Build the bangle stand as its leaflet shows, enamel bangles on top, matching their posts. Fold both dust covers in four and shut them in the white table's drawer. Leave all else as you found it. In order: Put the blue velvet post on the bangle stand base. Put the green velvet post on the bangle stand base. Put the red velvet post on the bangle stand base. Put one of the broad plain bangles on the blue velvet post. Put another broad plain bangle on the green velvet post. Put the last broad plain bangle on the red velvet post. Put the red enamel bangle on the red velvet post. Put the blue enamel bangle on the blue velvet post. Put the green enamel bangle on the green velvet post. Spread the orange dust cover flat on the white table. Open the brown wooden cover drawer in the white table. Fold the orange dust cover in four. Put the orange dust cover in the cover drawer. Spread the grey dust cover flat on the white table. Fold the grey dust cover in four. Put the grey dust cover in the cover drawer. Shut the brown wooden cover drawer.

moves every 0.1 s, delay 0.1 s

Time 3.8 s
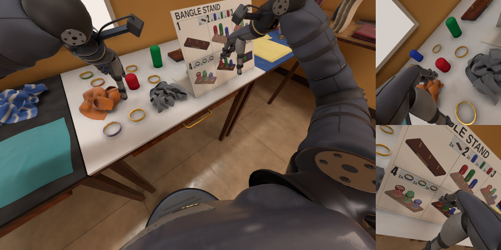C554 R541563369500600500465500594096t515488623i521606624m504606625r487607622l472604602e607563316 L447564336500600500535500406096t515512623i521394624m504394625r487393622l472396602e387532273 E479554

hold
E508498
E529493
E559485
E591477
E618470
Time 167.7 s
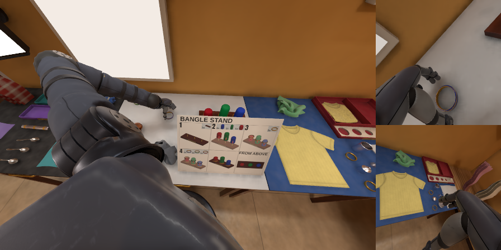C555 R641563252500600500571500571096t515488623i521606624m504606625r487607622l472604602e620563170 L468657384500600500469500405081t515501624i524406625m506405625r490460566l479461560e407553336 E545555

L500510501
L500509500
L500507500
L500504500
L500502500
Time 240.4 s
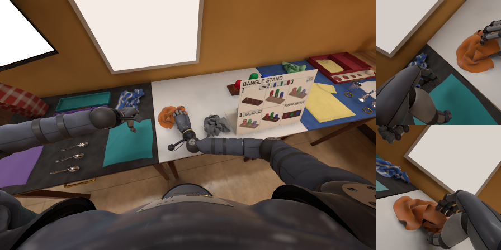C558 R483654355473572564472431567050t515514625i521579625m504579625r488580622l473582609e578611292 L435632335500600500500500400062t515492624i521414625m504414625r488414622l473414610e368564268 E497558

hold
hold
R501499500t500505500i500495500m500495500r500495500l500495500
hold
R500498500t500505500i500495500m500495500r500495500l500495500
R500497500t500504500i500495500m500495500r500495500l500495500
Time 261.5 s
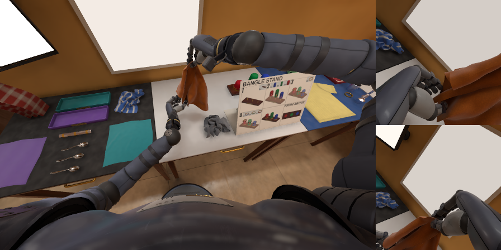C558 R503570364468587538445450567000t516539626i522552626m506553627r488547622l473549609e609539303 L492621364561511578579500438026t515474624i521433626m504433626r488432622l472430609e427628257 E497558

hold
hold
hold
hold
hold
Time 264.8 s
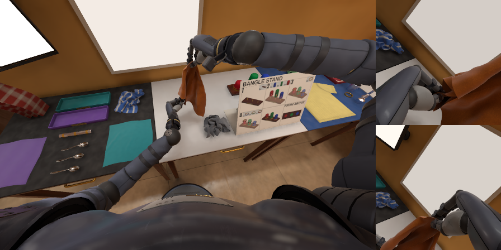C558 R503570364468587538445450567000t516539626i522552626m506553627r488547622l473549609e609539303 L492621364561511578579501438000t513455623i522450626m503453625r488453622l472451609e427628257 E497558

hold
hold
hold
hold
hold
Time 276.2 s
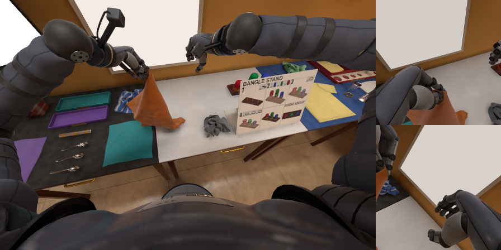C558 R506570362482594529451466580037t515521624i521573625m504573626r487573622l472575609e604532305 L462572351549586511521500402000t515450622i523445627m505460621r488453622l472451609e379565285 E497558

hold
hold
hold
R504495500 L500496501
R509490499 L499491501
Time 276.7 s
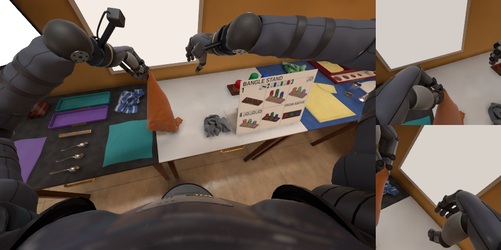C558 R506569362482594529451466580037t515521624i521573625m504573626r487573622l472575609e605532305 L462572351549586511521500402000t515450622i523445627m505460621r488453622l472451609e379564286 E497558

R514485498 L500487501
R517483498500499501500e514492486 L500485502
R516488498499500503500 L500484502
R514494498498501505500 L500484501
R510499499497501507500 L500485502500499502500
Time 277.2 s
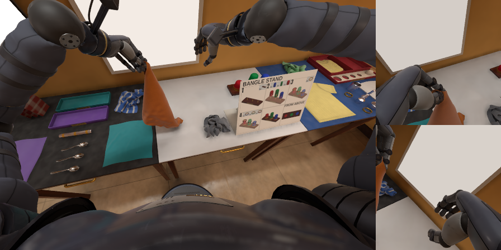C558 R514563362478593528452465581037t515521624i521573625m504573626r487573622l472575609e612531299 L462564352549586511521500402000t515450622i523445627m505460621r488453622l472451609e380561288 E497558

R506502500496501509500 L500486501500499504500
R505503500496501510500 L501487501501500506500
R506503499496501510500 L501488501501499507500
R505504498495501509500 L501488500501499507500
R505505499495502509500 L501488500501499506500
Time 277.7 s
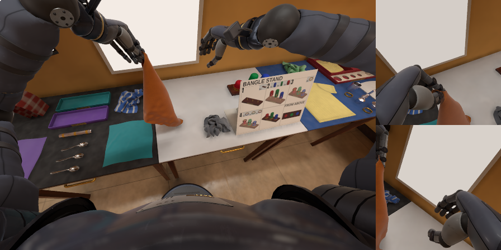C558 R517564361462590521460464584037t515521624i521573625m504573626r487573622l472575609e617536294 L462557353539591512522504403000t515450622i523445627m505461621r488453622l472451609e384555293 E497558

R505506499496502510500 L501488501501499506500
R504506498496502510500 L500489501501499507500
R504507498496502510500 L501489500501499507500
R504508498496501510500 L501488500501500507500e507485506
R505509498496501510500 L501488500501500507500e506485505
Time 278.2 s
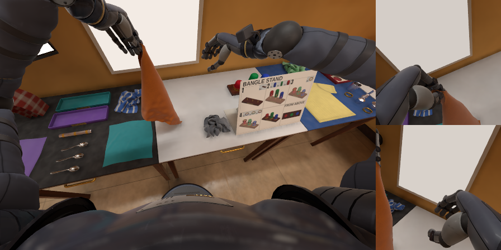C558 R518568360446583516470464588037t515521624i521573625m504573626r487573622l472575609e621542290 L462551353527595515523508403000t515450622i523445627m505461621r488453622l472451609e388548297 E497558

R504509498496501510500 L501488500501499506500
R504510497496502509500 L501488500501499506500
R503510497496502509500 L501489500501499506500
R503510498496501509500 L501490500500499506500e506484503
R502510498496501508500 L500491500500499506500e503485501
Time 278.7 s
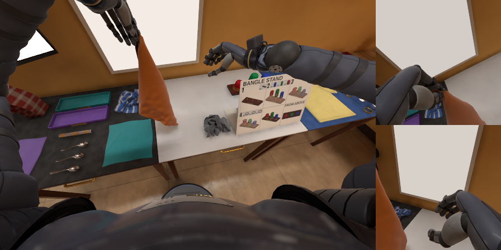C558 R520572358432573511479466592037t515521624i521573625m504573626r487573622l472575609e625548286 L462544353516597516523512403000t515450622i523445627m505461621r488453622l472451609e392540300 E497558

R502509498497501506500 L501493500501500504500e503487500
R501506499499501504500 L501495500501500503500e501490499
Le499493498
L499499500
hold
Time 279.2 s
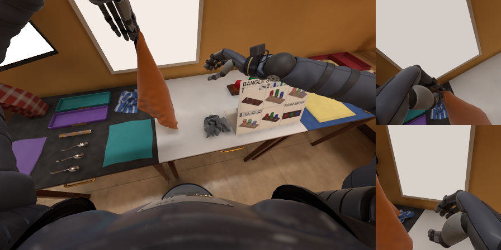C558 R520575358428568510483468593037t515521624i521573625m504573626r487573622l472575609e626551285 L462542353511598517522515404000t515450622i523445627m505461621r488453622l472451609e393536300 E497558

hold
hold
hold
hold
hold
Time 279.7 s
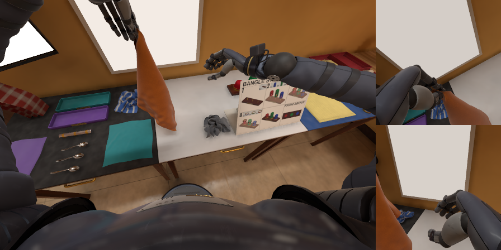C558 R520575358428568510483468593037t515521624i521573625m504573626r487573622l472575609e626551285 L462542353511598517522515404000t515450622i523445627m505461621r488453622l472451609e393536300 E497558

hold
hold
hold
hold
hold
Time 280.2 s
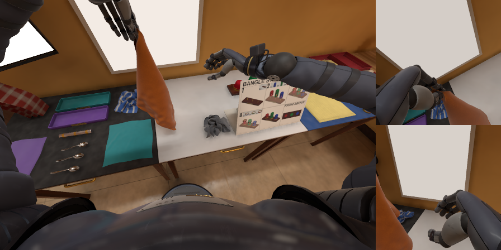C558 R520575358428568510483468593037t515521624i521573625m504573626r487573622l472575609e626551285 L462542353511598517523515404000t515450622i523445627m505461621r488453622l472451609e393536300 E497558

hold
hold
hold
hold
hold
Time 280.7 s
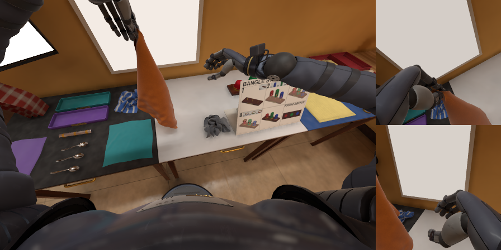C558 R520575358428569510483468593037t515521624i521573625m504573626r487573622l472575609e626551285 L462542353511598517523515404000t515450622i523445627m505461621r488453622l472451609e393536300 E497558

hold
hold
hold
hold
hold
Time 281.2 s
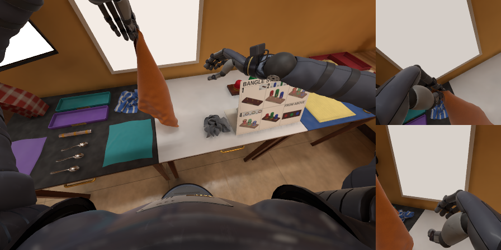C558 R520575358428569510483468593037t515521624i521573625m504573626r487573622l472575609e626551285 L462542353511598517522515404000t515450622i523445627m505461621r488453622l472451609e393536300 E497558

hold
hold
hold
hold
hold
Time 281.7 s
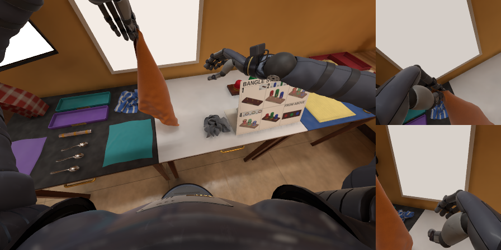C558 R520575358428569510483468593037t515521624i521573625m504573626r487573622l472575609e626551285 L462542353511598517522515404000t515450622i523445627m505461621r488453622l472451609e393536300 E497558

hold
hold
hold
hold
hold
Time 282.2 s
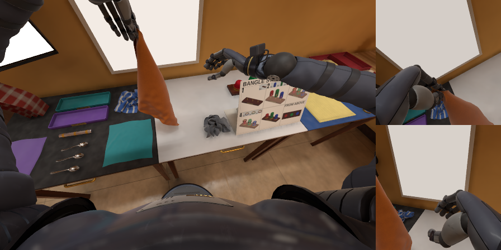C558 R520575358428569510483468593037t515521624i521573625m504573626r487573622l472575609e626551285 L462542353511598517522515404000t515450622i523445627m505461621r488453622l472451609e393536300 E497558

hold
hold
R500502499499500501500 L500500500500503500500
R499503499 L500500500500507501500
R499505500498500502500 L500500500500511501500
R498506500498500503500 L501500500501514501500
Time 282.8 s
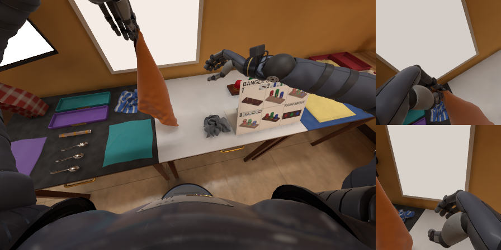C558 R520576358427567509483469594037t515521624i521573625m504573626r487573622l472575609e626551285 L462542353512598516512515402000t515450622i523445627m505461621r488453622l472451609e391537299 E497558

R498507500498500502500 L501500500501515501500
R499506500498500502500 L501499500501515501500
R499506499498500503500 L500499501501515501500t506468479
R499506499498500503500 L500500500500515502500
R499506500497500502500 L501500500500515502500
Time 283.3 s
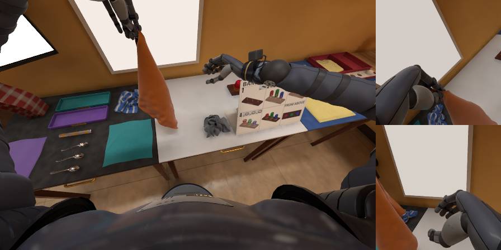C558 R519580358423564507485472595037t515521624i521573625m504573626r487573622l472575609e625554285 L462542353513598514483516403000t515449622i523445627m505461621r488453622l472451609e388541296 E497558

R498506500497500502500 L501500500501515501500
R498506500498500502500 L501500500501515501500
R499507500498500502500 L500500500501515501500
R499506500498500503500 L501500500501515501500
R499506499498500503500 L501500500501515501500
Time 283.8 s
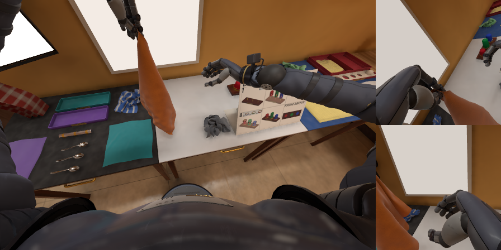C558 R518583358420560503486476596037t515521624i521573625m504573626r487573622l472575609e625555286 L463542354515598511456517412000t515449622i523445627m505461621r488453622l472451609e386544295 E497558

R499506499498500502500 L501499501501515501500
R498506500498500502500 L501500501500515502500
R498507500498500503500 L501500500500515502500
R499507499498500503500 L501500500501515501500
R499506499498500502500 L501500500501515501500
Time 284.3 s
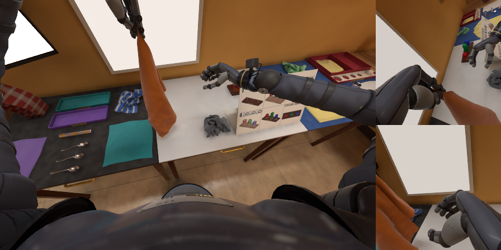C558 R517587357418557501487479597037t515521624i521573625m504573626r487573622l472575609e624558286 L464542354515599509432516429000t515449621i523445627m505461621r488453622l472451609e387546296 E497558

R498506499498500502500 L501500500501515501500
R498506500497500502500 L501500500501515501500e505498504
R498506500497500502500e499499502 L501500500500515502500
R499506500498500503500 L501499500500515502500
R499506499498500503500 L501500500501515501500
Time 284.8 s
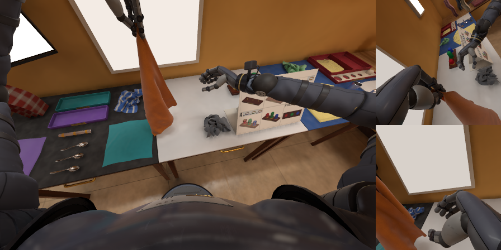C558 R516590357415553499488483598037t515521624i521573625m504573626r487573622l472575609e624559287 L464542354514599505414515452000t515449621i523445627m505461621r488453622l472451609e390546299 E497558

R499507499498500502500 L501501500501514501500
R499505500499500502500 L501499501501512501500
R499504500499500501500 L500499501500509501500
R499502500499500501500 L500500500500506501500
R500501500 L500500499
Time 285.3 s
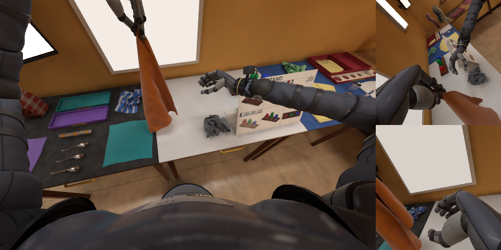C558 R515593357413550497488485598037t515521624i521573625m504573626r487573622l472575609e623561287 L464542354513599504405514471000t515449621i523445627m505461621r488453622l472451609e393547301 E497558

Lt506469479
hold
hold
hold
hold
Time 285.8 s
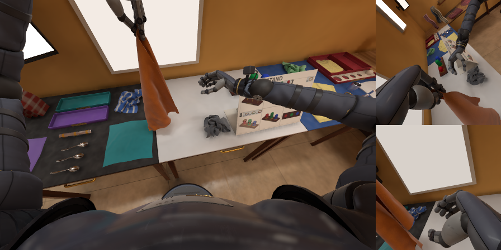C558 R516593357413550497488485598037t515521624i521573625m504573626r487573622l472575609e623561287 L464542354513599504405514471000t515449621i523445627m505461621r488453622l472451609e394547302 E497558

hold
hold
hold
hold
hold
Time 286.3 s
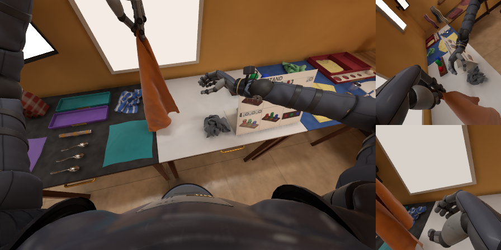C558 R516593357413550497488485598037t515521624i521573625m504573626r487573622l472575609e623561287 L464542354513599504405514471000t515449621i523445627m505461621r488453622l472451609e394547302 E497558

hold
hold
hold
hold
hold
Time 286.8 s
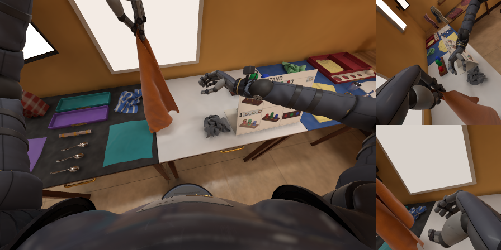C558 R516593357413550497488485598037t515521624i521573625m504573626r487573622l472575609e623561287 L464542354513599504405514471000t515449621i523445627m505461621r488453622l472451609e394547302 E497558

hold
hold
hold
hold
hold
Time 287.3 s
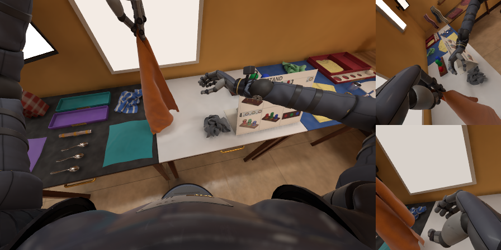C558 R516593357413550497488485598037t515521624i521573625m504573626r487573622l472575609e623561287 L464542354513599504405514471000t515449621i523445627m505461621r488453622l472451609e394547302 E497558

hold
hold
hold
hold
hold
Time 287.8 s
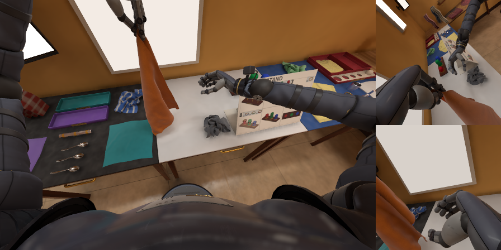C558 R516593357413550497488485598037t515521624i521573625m504573626r487573622l472575609e623561287 L464542354513599504405514471000t515449621i523445627m505461621r488453622l472451609e394547302 E497558

hold
hold
hold
hold
hold
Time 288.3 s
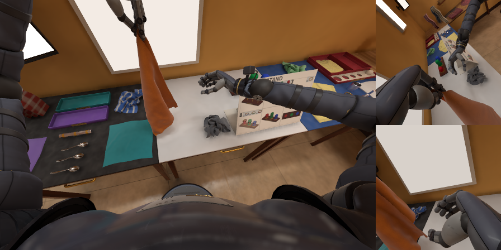C558 R516593357413550497488485598037t515521624i521573625m504573626r487573622l472575609e623561287 L464542354513599504405514471000t515449621i523445627m505461621r488453622l472451609e394547302 E497558

hold
hold
hold
hold
hold
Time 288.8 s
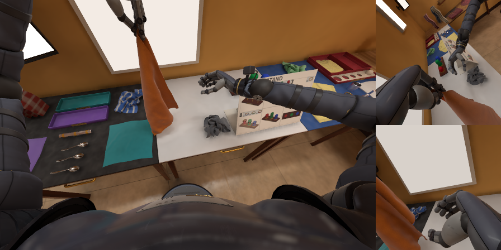C558 R516593357413550497488485598037t515521624i521573625m504573626r487573622l472575609e623561287 L464542354513599504405514471000t515449621i523445627m505461621r488453622l472451609e394547302 E497558

hold
hold
hold
hold
hold
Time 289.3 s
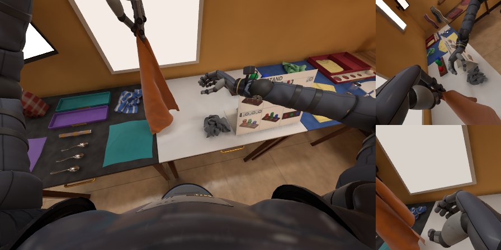C558 R516593357413550497488485598037t515521624i521573625m504573626r487573622l472575609e623561287 L464542354513599504405514471000t515449621i523445627m505461621r488453622l472451609e394547302 E497558

hold
hold
hold
hold
hold
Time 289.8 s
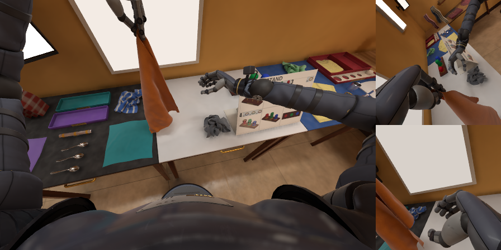C558 R516593357413550497488485598037t515521624i521573625m504573626r487573622l472575609e623561287 L464542354513599504405514471000t515449621i523445627m505461621r488453622l472451609e394547302 E497558

hold
hold
R496505496500502501500t500503500i500499500m500498500r500499500l500499500
R493512493500505503500t500507499i500497500m500497499
R492517492501507505500t500503500i500499500m500498500
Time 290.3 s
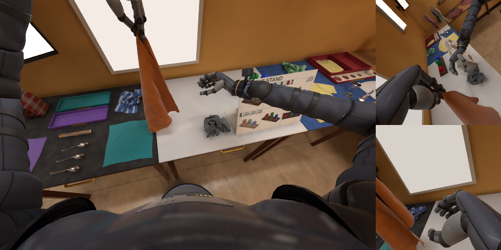C558 R514595355412548500492485599033t515523624i521572625m504571625r487572622l472574609e623570285 L464542354513599504405514471000t515449621i523445627m505461621r488453622l472451609e394547302 E497558

R491518491501508506500t500499500m500500499e490552483
R489520491501510506500m500501500e486554479
R487521490502511507500e479560473
R487523489501511507500e473562466
R488524488501511507500e468558462
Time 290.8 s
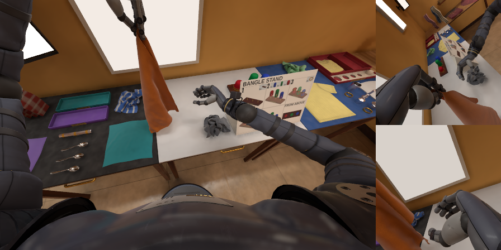C558 R508606351409537517512483598034t515523624i521572625m504572625r487572622l472574609e613601272 L464542354513599504405514471000t515449621i523445627m505461621r488453622l472451609e394547302 E497558

R488524488502511507500
R487523489501511507500
R487522490501510507500
R488520490501509506500
R491516492501507505500
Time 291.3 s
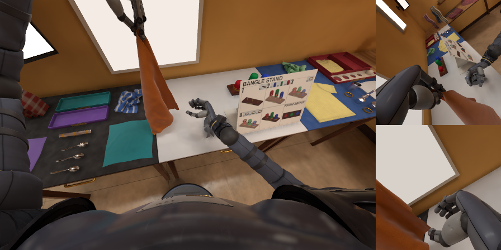C558 R501618346410525536533484593034t515523624i521572625m504572625r487572622l472574609e591624248 L464542354513599504405514471000t515449621i523445627m505461621r488453622l472451609e394547302 E497558

R494511495501505503500
R497506497500503502500
hold
hold
hold
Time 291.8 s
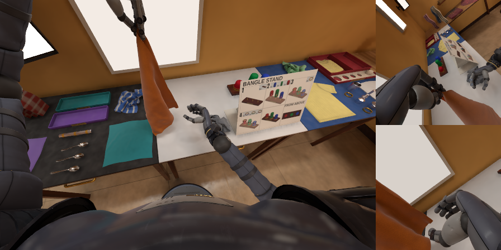C558 R500621345411521541538485591034t515523624i521572625m504572625r487572622l472574609e583628241 L464542354513599504405514471000t515449621i523445627m505461621r488453622l472451609e394547302 E497558

hold
hold
hold
hold
hold
hold
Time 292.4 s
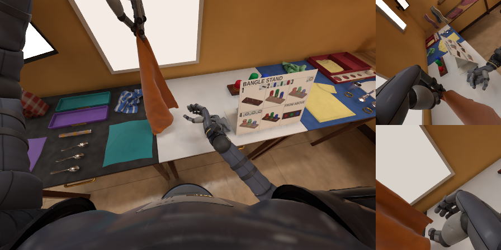C558 R500621345411521541538485591034t515523624i521572625m504572625r487572622l472574609e583628241 L464542354513599504405514471000t515449621i523445627m505461621r488453622l472451609e394547302 E497558

hold
hold
hold
hold
hold
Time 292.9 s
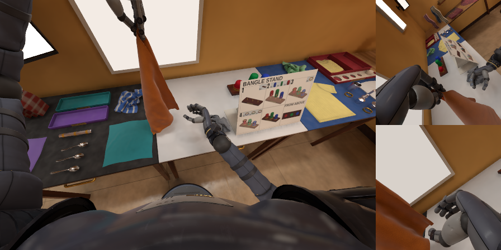C558 R500621345411521541538485591034t515523624i521572625m504572625r487572622l472574609e583628241 L464542354513599504405514471000t515449621i523445627m505461621r488453622l472451609e394547302 E497558

hold
hold
hold
hold
hold
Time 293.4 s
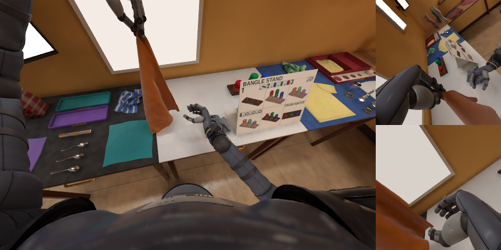C558 R500621345411521541538485591034t515523624i521572625m504572625r487572622l472574609e583628241 L464542354513599504405514471000t515449621i523445627m505461621r488453622l472451609e394547302 E497558

hold
hold
hold
hold
hold
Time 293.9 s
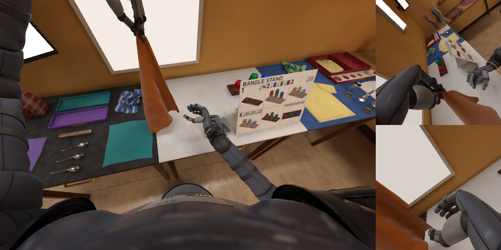C558 R500621345411521541538485591034t515523624i521572625m504572625r487572622l472574609e583628241 L464542354513599504405514471000t515449621i523445627m505461621r488453622l472451609e394547302 E497558

hold
hold
hold
hold
hold
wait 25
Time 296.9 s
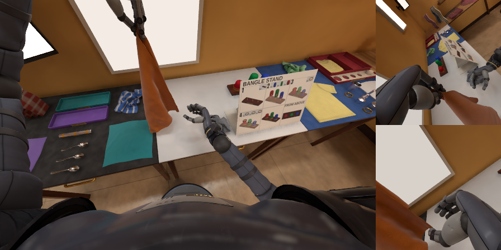C558 R500621345411521541538485591034t515523624i521572625m504572625r487572622l472574609e583628241 L464542354513599504405514471000t515449621i523445627m505461621r488453622l472451609e394547302 E497558

hold
hold
hold
hold
hold
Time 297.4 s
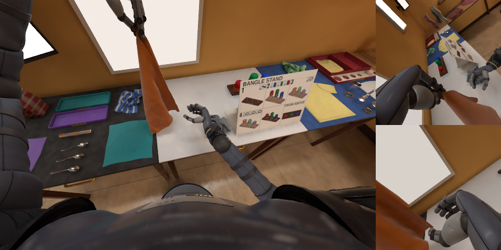C558 R500621345411521541538485591034t515523624i521572625m504572625r487572622l472574609e583628241 L464542354513599504405514471000t515449621i523445627m505461621r488453622l472451609e394547302 E497558

hold
hold
hold
hold
hold
hold
